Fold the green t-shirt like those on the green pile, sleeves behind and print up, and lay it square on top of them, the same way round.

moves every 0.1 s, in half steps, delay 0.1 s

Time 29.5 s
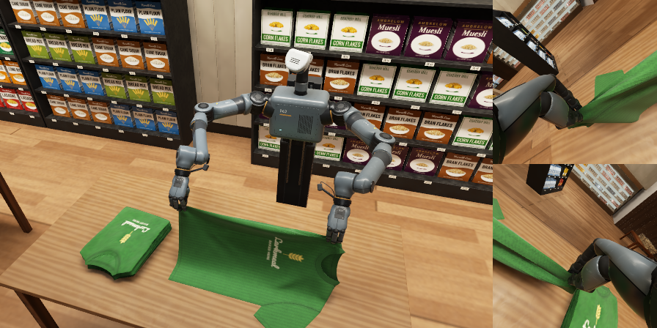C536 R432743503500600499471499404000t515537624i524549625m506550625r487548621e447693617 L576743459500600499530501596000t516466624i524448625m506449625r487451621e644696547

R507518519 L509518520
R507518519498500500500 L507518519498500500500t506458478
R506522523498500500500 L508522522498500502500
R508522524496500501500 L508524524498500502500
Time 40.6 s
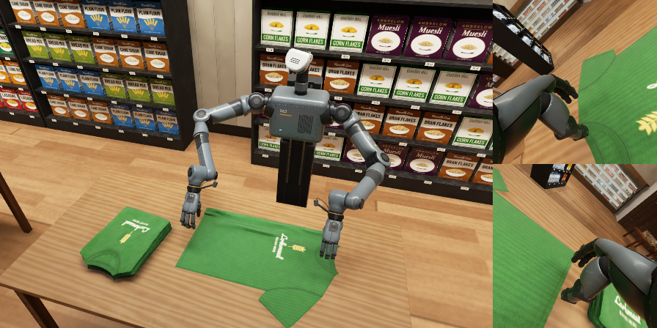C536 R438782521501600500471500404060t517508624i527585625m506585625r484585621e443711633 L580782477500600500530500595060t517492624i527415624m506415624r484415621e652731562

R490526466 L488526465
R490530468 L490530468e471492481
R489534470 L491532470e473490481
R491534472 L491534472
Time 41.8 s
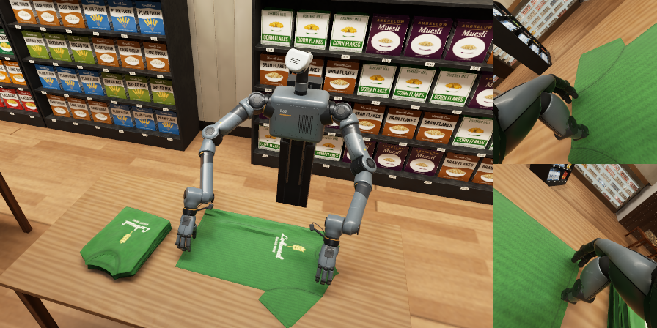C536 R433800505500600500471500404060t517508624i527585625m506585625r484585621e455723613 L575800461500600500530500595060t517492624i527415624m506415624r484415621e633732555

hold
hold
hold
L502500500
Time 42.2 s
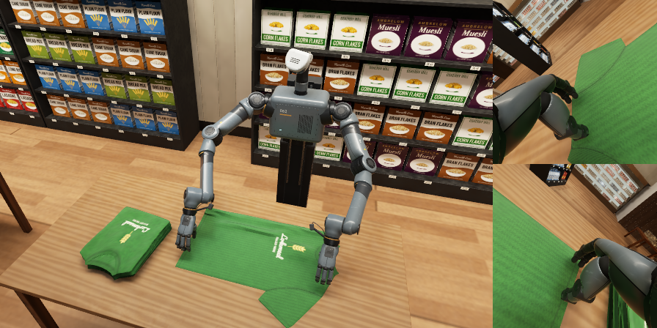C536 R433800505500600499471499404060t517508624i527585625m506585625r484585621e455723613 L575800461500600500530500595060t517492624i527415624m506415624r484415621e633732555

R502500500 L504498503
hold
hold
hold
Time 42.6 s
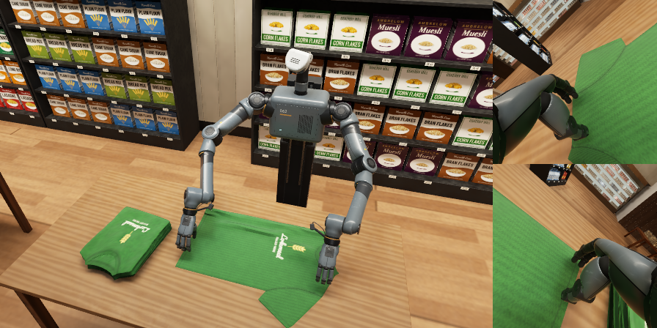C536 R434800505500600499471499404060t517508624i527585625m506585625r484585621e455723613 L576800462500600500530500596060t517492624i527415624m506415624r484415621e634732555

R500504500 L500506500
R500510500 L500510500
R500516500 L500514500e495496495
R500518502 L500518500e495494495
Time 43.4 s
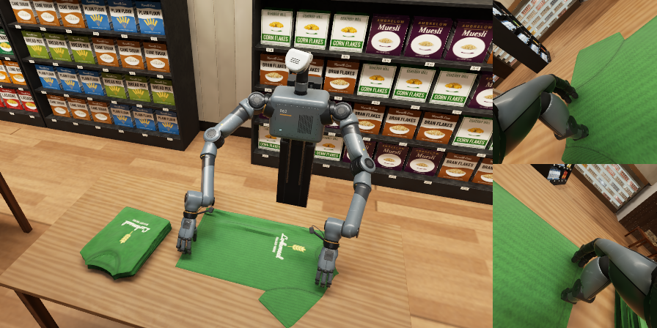C536 R434806505500600499471500404060t517508624i527585625m506585625r484585621e458726611 L576806462500600500530500595060t517492624i527415624m506415624r484415621e632732554

R500516500 L500516500
R502512500 L500512500
R500506500t500499500r500499500 L500506500
Rt500505500i500498500m500498500r500495500
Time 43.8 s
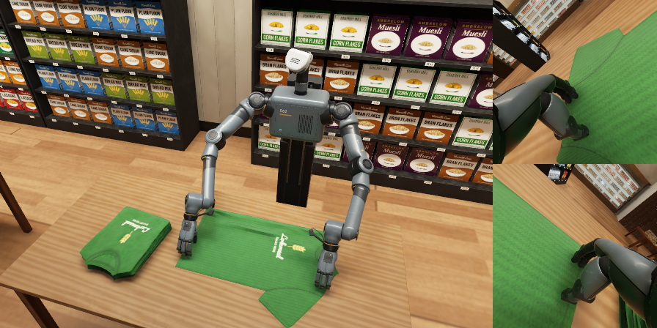C536 R434809505500600499471499404060t517508624i527585625m506585625r484585621e459727610 L576809462500600500530500595060t517492624i527415624m506415624r484415621e630733555

Rt501510500i500495500m500497500
Rt501511499i500494499m500496499
R500506500r500497500 L502502500
Ri500496500m500496500r500495500
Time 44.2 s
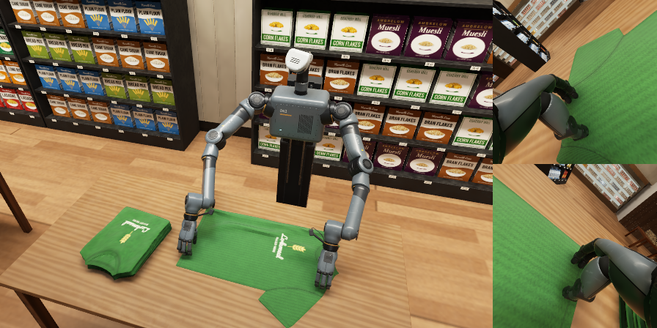C536 R434809505500600499471500404049t517515624i527580625m506582624r484580621e460727610 L576809462500600500530500595060t517492624i527415624m506415624r484415621e630733555

R500504500t500503500i500497500m500496501r501494500
Rt500501500 Lm500499500
Rm500497500r500496500
Rr500497500
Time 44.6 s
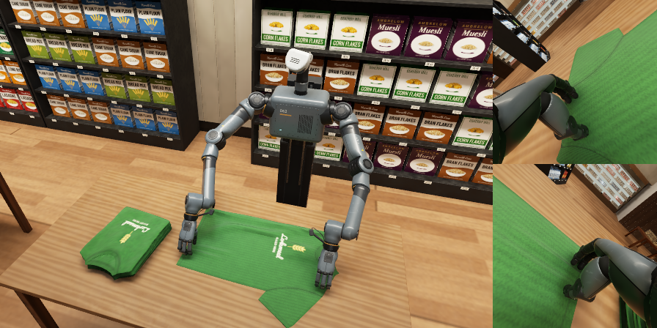C536 R434809505500600499471500404044t517517623i526577624m506578625r485574621e460727610 L576809462500600500530500595060t517492624i527415624m506415624r484415621e630733555

Rm500498500
Rr500498500
Rt500502500i500498500m500498500 Lt500498500i500502500m500501500r500502500
R500506502t501513498i499492499m500495499 L500504500t500495500i499506500m500505500r500505500
R499506504t502527494i499485497m500491498 L500506502
R499506506t504539487i498478495m500488497r500498500 L499506504t500495500i499505500m500505500r500505500
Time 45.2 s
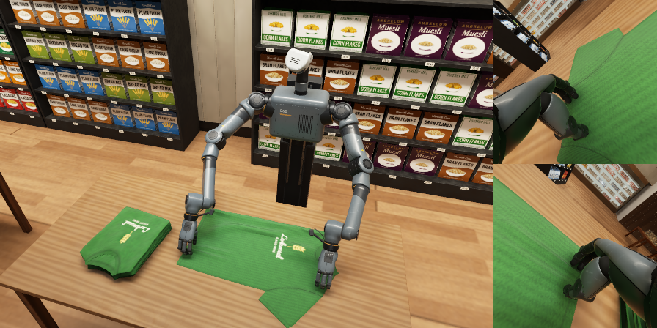C536 R434809505500600499471499404039t517519623i526575624m506575624r485571621e460727610 L576809462500600500530500596058t517491623i527417624m506416624r484417621e630733555

R499504506t503531488i498481495m500488497r500496500 L501506504t500495500i500505500m500505500r500505500
R501502504t502519492i499486496m500490498r501493500 L501506504i500505500m500505500r500505500
R501502504t502514494i499485496m500491499r501493500 L501506506t500495500i500505500m500505500r500505500
R501502504t502516493i499484495m500491499r501494500 L503506507i500504500m500505500r500504500
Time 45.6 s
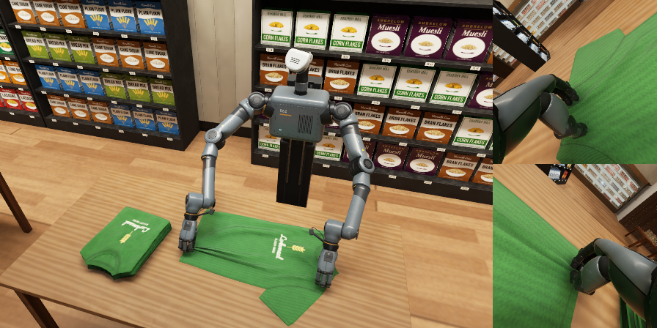C536 R434809506500600499471499404000t519546617i525562622m506563622r486567621e459728611 L576809463500600500530500596048t516487623i526423624m506422624r485423621e631733555

R501504506t502517492i499482494m500490498r501494500 L503506505t501495500i500504500m500504500r500505500
R501504506t502519491i498481493m500490497r500495500 L503506505t501496500i500504500m500504500r500504500
R501504506t503520490i498480492m500489496r500495500 L503506507t501495500i500504500m500504500r500504500
R501504506502500500500t503521489i498479492m500489496 L501506506t500495500i500504500m500504500r500504500
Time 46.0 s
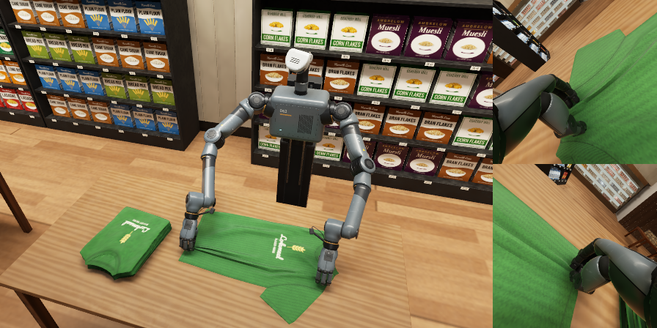C536 R434809507500600499471499404000t519546618i525561624m506561624r486559621e458728613 L577809464500600500530500596039t517483623i526428624m506427624r485429621e633733555

R501506506m500488495r500497500 L501506506t500496500i500504500m500504500r500504500
R501506506t503522488i498478491 L501506504t500496500i500504500m500504500r500504500
R501506506i498477491m500488495r500498500 L503506505t501495500i500504500m500504500r500504500
R503506505t503523488 L503506507i500504500m500504500r500504500
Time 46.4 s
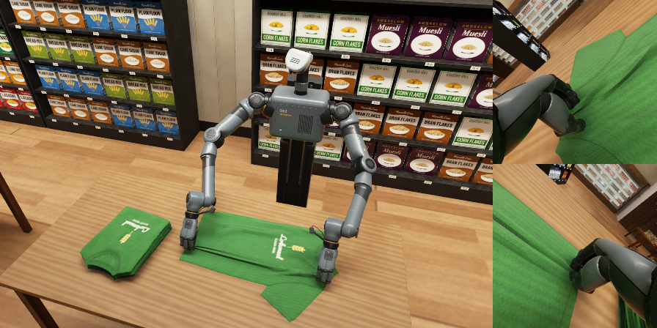C536 R435809509500600499471499404000t519546619i525561624m506560624r487555621e457728614 L577809465500600500530500595031t516479623i525432625m506432624r486434621e634734556

R503506507m500488495 L501506506t500495500i500505500m500505500r500504500
R501506506t503524487i498477490m500487495r500498500 L501506504t500496500i500505500m500504500r500504500
R501508506t503525486 L501506504t500495500i500505500m500504500r500504500
R501508506i498476489 L501506506t501495500i500505500m500505500r500504500
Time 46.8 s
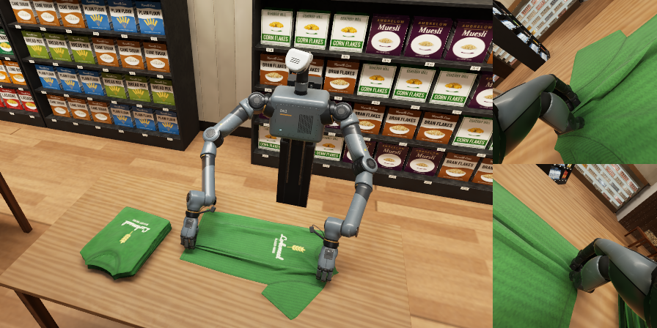C536 R435809510500600499471499404000t519546619i525561625m506559625r487554621e456728615 L577809466500600500530500596021t516474623i525437625m506437624r486438621e636734556

R501508506m500487494r500499500 L501506506t501495500i499505500r500504500
R501508506 Lt501495500i499506500m500505500r500504500
Rr500499500 Lt500495500i499506500m500505500r500505500
Lt500495500i499507499m500505500r500505500
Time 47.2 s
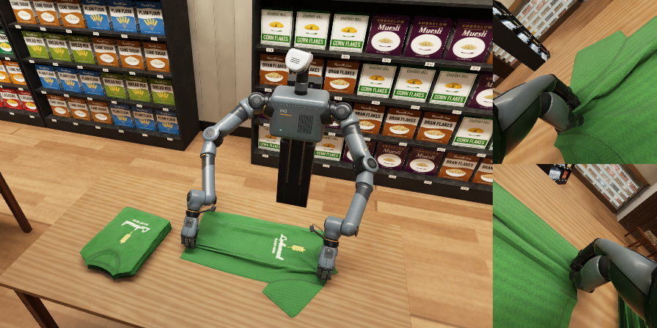C536 R435809511500600499471499404000t519546619i525561625m506559625r487553621e455728617 L577809467500600500530500596011t517469624i524442625m506442624r487443621e637734557

Lt500494500i499507499m500505500r500505500
Lt500494500i499507499m500505500r500505500
L502508500t500498500i499507499m500506500r500505500
Lt501492498i500505498m500503499
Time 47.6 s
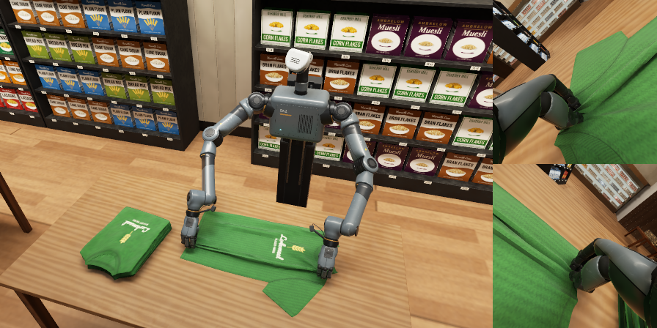C536 R435809511500600499471499404000t519546619i525561625m506559625r487552621e455728617 L577809467500600500530500596004t516467625i524447626m506447625r487449621e637734557

L502508500t503476492i499513495m500507496
Lt505463483i498521490m500510493
R500508500 Lt506458478i498525488m500513493
L502508498
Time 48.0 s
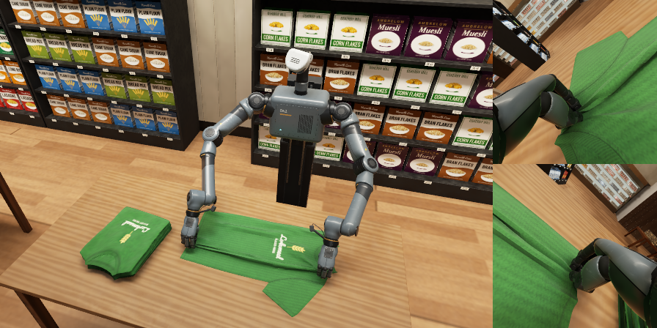C536 R435809511500600499471499404000t519546619i525561625m506559625r487552621e455728617 L577809467500600500530500595001t516465624i524449625m506448625r487452621e637734557

R502504500 L504504501
R503496505 L505496505t506458478
R503486509e485486514 L504486509i498525487m500514492
R501476514m500486494e480480519 L506476511
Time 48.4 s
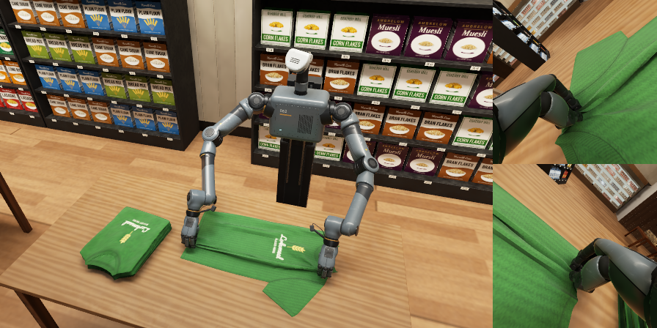C536 R436808511500600500471500404000t519546619i525561625m506559625r487552621e455727618 L578809468500600500530500595000t516465624i524449625m506447626r487452621e638734557

R505468517 L507468516m500515492
R506468521 L507466519
R506466521i498475489 L508466522
R506466523t503526485 L510466522
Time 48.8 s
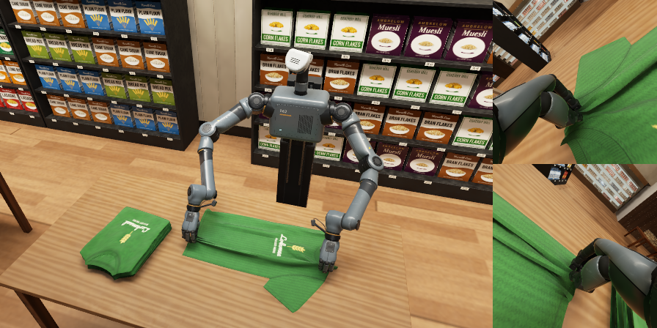C536 R437802515500600500471500404000t518546619i525560625m506558626r487552621e450723623 L579802471500600500530501596000t516465624i524449625m506447626r487452621e644732558

R506466525r500499500 L510466524
R505468527m500486493 L509468528e528494511
R505470527 L507470528e526496513
R505474527t504527485 L508472524
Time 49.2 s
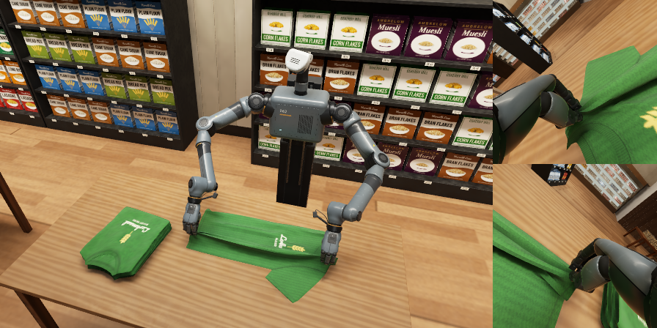C536 R438795520500600500471500404000t518545620i525560625m506558626r487551621e446719630 L581795476500600500530500596000t516465624i524449625m506447626r487452621e651730561

R508478526 L508476524
R507480519 L509480520
R505486515 L507486516
R503494509i498475489 L503494509
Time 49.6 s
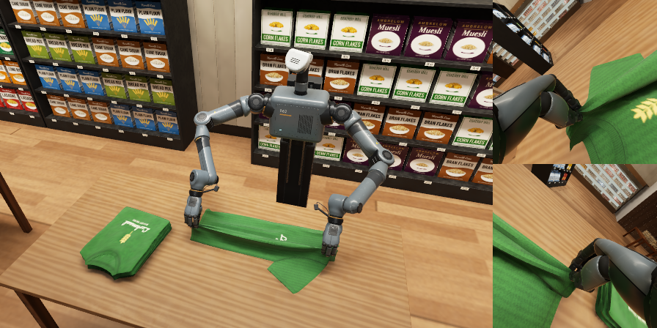C536 R439790525500600500471499404000t518546620i525560625m506558626r487551621e444715636 L583790481500600499529501596000t516465624i524449625m506447626r487452621e656728563

L502498502
hold
R500500500 L500500500
hold
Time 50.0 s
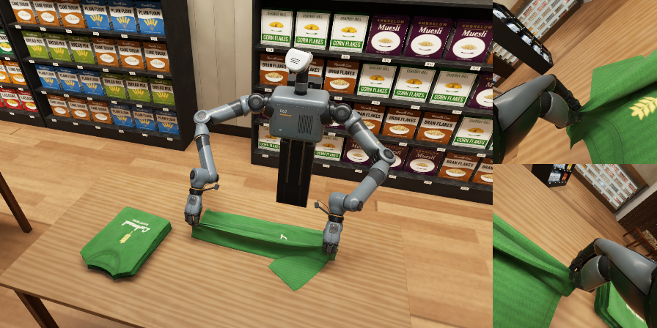C536 R439789526500600500471500404000t518545620i525560625m506558626r487551621e443714637 L583789483500600500530500596000t516465624i524449625m506447626r487452621e657727563

hold
hold
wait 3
R503492509 L503492507
R503482515 L506484513
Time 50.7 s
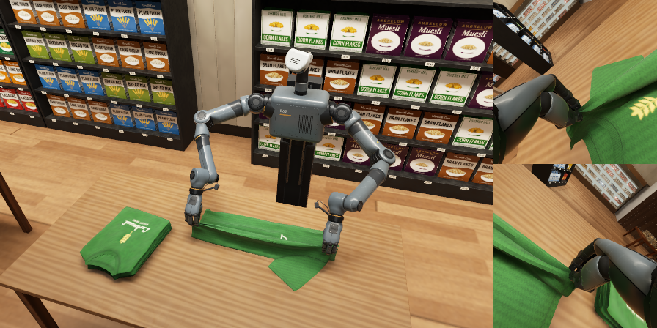C536 R440789526500600500471500404000t518545620i525560625m506558626r487551621e443714637 L583789483500600500530500596000t516465624i524449625m506447626r487452621e657727563

R505476519r500499500 L507476519502500498500
R508474522502500498500 L508474522
R508474524 L508472524
R508472526 L508472526502500500500
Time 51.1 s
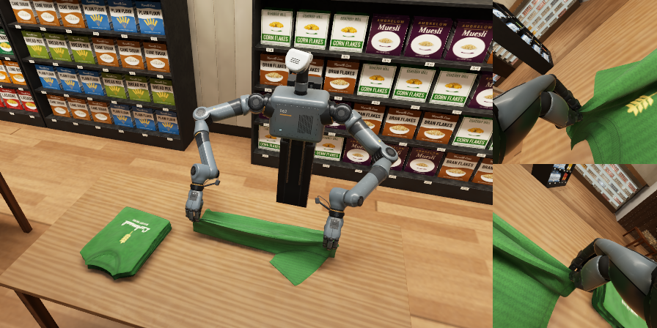C536 R441784530500600500470500404000t518545620i525560625m506558626r487550621e442710640 L584784486500600501529499596000t516465624i524449625m506447626r487452621e661725564

R509468530502500500500 L510468526
R510464532502500498500 L509466528502500498500
R510462532502500498500 L510464532504500499500
R510464532504500499500 L510462532
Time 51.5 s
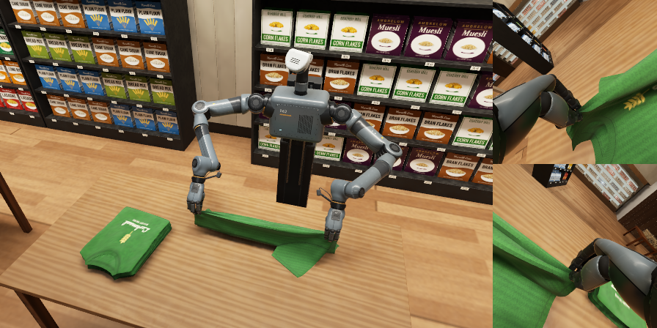C536 R443777537501600501470502404000t518545620i525560625m506558626r487550621e440704646 L586777492501600502529498596000t516465624i524449625m506447626r487452621e665721566

R510462534 L510460532502500498500
R512460535 L510462532504500499500
R512460535502500498500 L512462533e518484513
R510460534504500499500 L512460533502500498500e518482513
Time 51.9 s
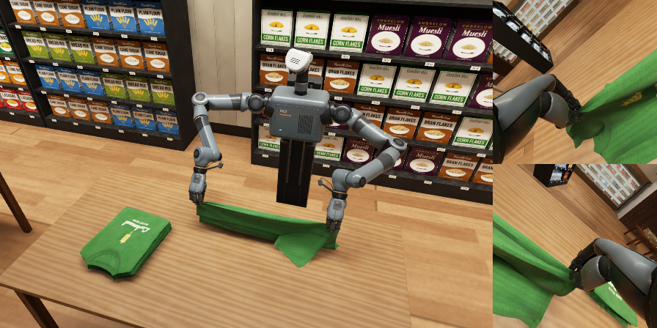C536 R445769544501600503470503405000t518545620i525560625m506558626r487550621e440695653 L588769499501600504529496596000t516465624i524449625m506447626r487452621e670716569

R510460534 L510460532502500498500
R510462532502500498500 L511462530504500499500
R510464532504500499500 L511464530
R510464532 L509464530
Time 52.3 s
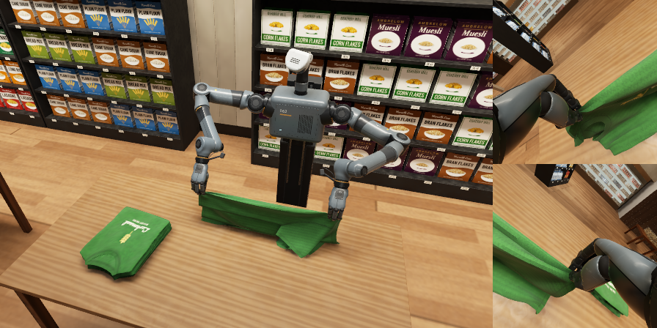C536 R447760552502600505470505405000t518545620i525560625m506558626r487550621e442684659 L590760507502600506529494596000t516465624i524449625m506447626r487452621e674711572

R509466530 L509466528502500498500
R509470528502500498500 L510470526
R508472524 L508474524502502498500
R506474521502500498500 L507474519504502501500
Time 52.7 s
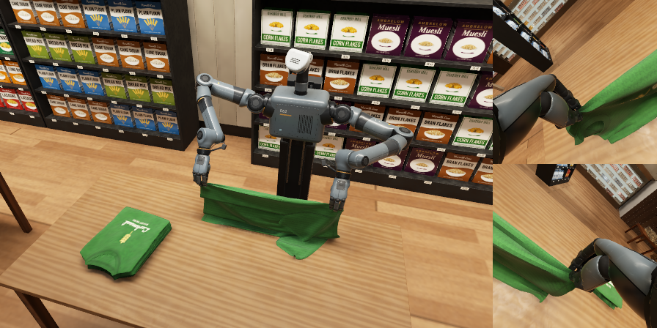C536 R449753559502600507470507405000t518545620i525560625m506558626r487550621e445674664 L592753513502600506529493596000t516465624i524449625m506447626r487452621e677705575

R505478519 L505478517
R505482515 L505482515
R503488509 L503488509500500498500
L502496502
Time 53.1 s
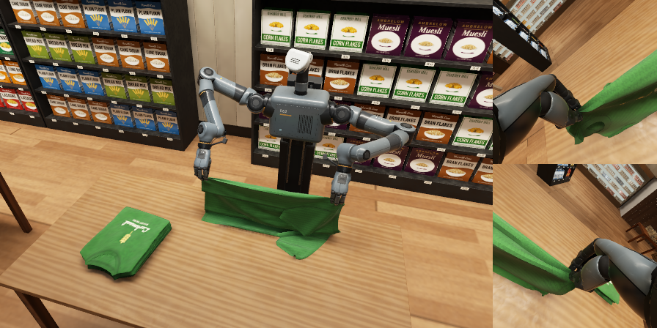C536 R451748563503600508470508405000t518545620i525560625m506558626r487550621e449668668 L593748517502600508530492595000t516465624i524449625m506447626r487452621e679701577

R500500500
hold
hold
hold
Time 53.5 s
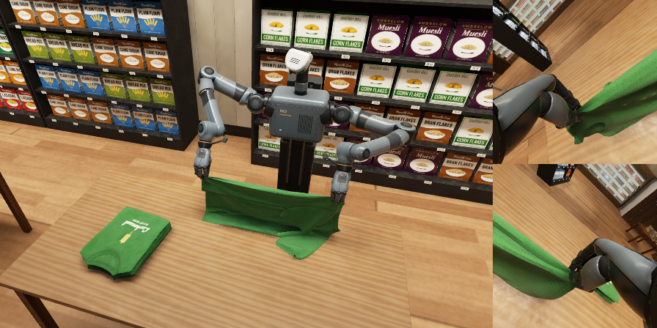C536 R451748563503600508470508405000t518545620i525560625m506558626r487550621e449667668 L593748517503600508529491595000t516465624i524449625m506447626r487452621e679700577

hold
hold
hold
hold
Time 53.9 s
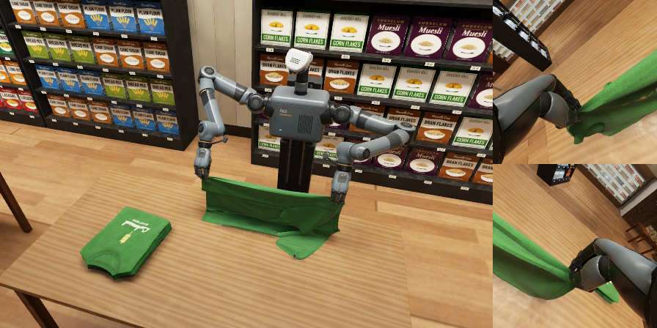C536 R451748563503600508470508405000t518545620i525560625m506558626r487550621e449667668 L594748517503600508529491595000t516465624i524449625m506447626r487452621e679700577

hold
hold
hold
hold
